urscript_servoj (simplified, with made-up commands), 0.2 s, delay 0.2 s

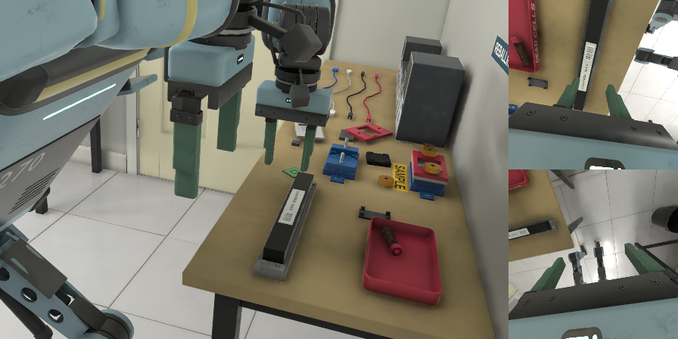R joints 154 36 -86 114 -61 99 -99, 412 -131 236, 0 0 -100, 0 -100 0, 110. L joints 144 43 -96 119 -76 89 -15, 447 169 120, 1 0 -100, -100 0 -1, 49. Torso joints 267. Base. Camera 556 -571 446, -19 88 -42, 96 26 9
right: servoj([2.6819, 0.6305, -1.4999, 1.9876, -1.0570, 1.7276, -1.7284])
right: rq_move(0)
left: servoj([2.5134, 0.7543, -1.6790, 2.0774, -1.3229, 1.5552, -0.2627])
left: rq_move(141)
set_torso([0.267])
set_base([0.000, 0.000, 0.0000])

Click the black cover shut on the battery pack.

left: servoj([2.5258, 0.7558, -1.6661, 2.0844, -1.3026, 1.5690, -0.2551])
